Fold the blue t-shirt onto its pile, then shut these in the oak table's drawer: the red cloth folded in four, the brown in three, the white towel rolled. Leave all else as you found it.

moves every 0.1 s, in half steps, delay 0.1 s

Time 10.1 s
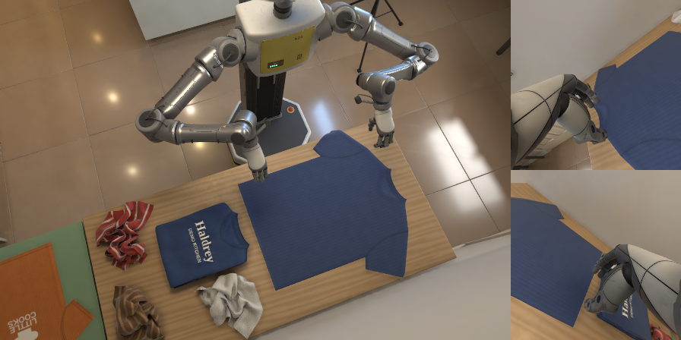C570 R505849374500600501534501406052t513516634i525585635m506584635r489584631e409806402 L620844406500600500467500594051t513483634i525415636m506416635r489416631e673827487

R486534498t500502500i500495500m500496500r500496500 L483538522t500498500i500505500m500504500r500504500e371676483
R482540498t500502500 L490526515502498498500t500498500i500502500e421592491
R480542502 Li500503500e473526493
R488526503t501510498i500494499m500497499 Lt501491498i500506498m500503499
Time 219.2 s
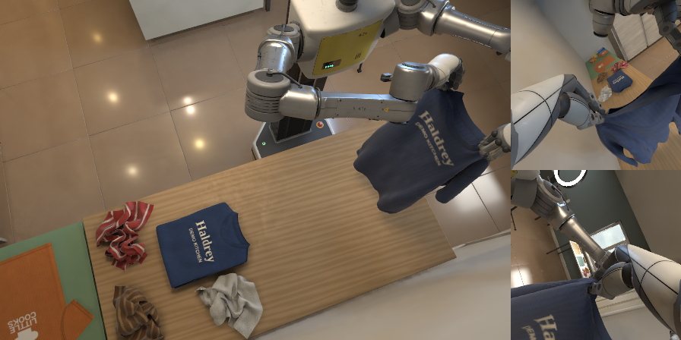C570 R634725392557582493557467575000t517541636i524555636m507553636r489551632e508695367 L652726344492600497594509533000t517459635i526446636m507446636r489449632e700724421

Rt503526489 Lt503474490
R503500504t503526489 L503500504t503474489
R521504511t503527490 L519504510t503474489
R539508515t503527490 L537508514t503474490
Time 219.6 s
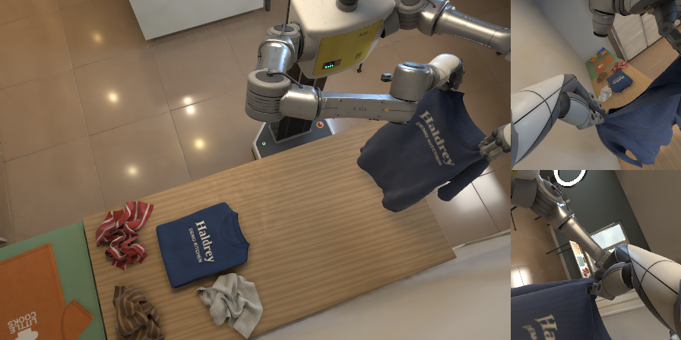C570 R635726392557582493557467575000t517541635i524555636m507553636r489551632e508695367 L652726344492600497594509533000t517459635i526446636m507446636r489449632e700724421

R546510516t503527490 L546508516t503474490
R546510516t503526489 L546510516t503474490
R544510515t503526489 L544510515t503474490
R543508515500502498500t503526489 L541508515500502500500t503474490
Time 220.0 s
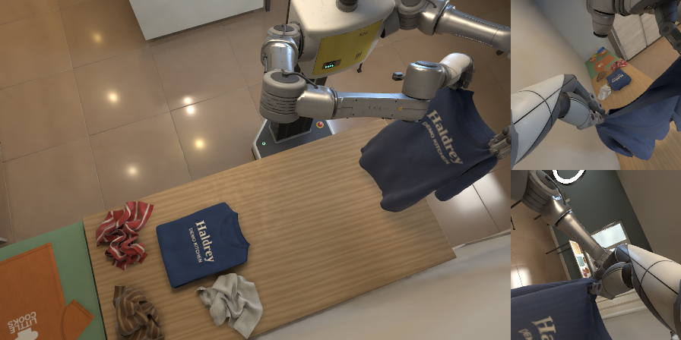C570 R644728395557582493557467575000t517541636i524555636m507553636r489551632e518694366 L662728346492600497594509533000t517459635i526446636m507446636r489449632e704727425

R539508515t503527489 L539508515t503474490
R539508515t503527490 L539508515t503474489
R540508517t503527490 L539508513t503474489
R543508515t503527489 L541510513t503474490e507500509
